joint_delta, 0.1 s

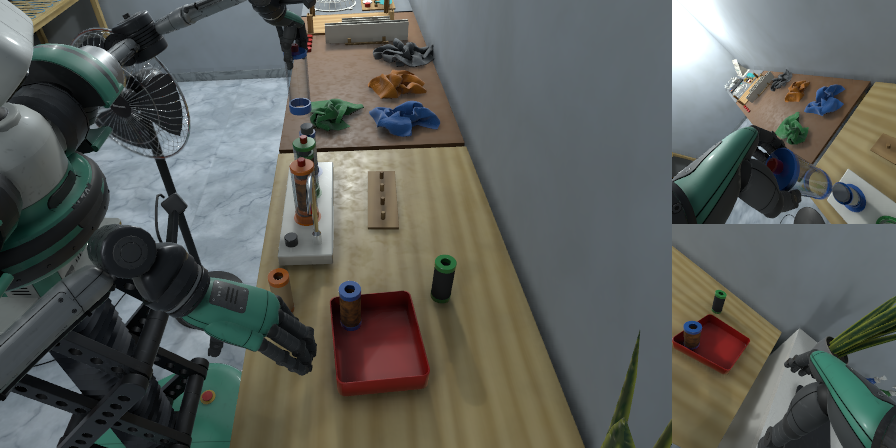R joints 73 80 -56 134 -112 80 -127, 422 -251 304, 0 0 -100, 100 0 0, 96, tips 15 -12 123, 21 106 124, 4 106 125, -13 107 122, -28 104 102. L joints 62 87 -38 104 55 -104 74, 421 548 355, -1 1 -100, -35 -94 0, 50, tips 15 -15 124, 22 -80 125, 3 -79 125, -12 -71 122, -28 -73 109. Torso joints 313. Base. Camera 539 -586 806, -3 75 -66, 100 0 -4

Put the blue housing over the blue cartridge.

R500500500499500499499500t500500500 L500470499509482479519485t504461489i499524495m500513497r500500500l500499500 B500500500
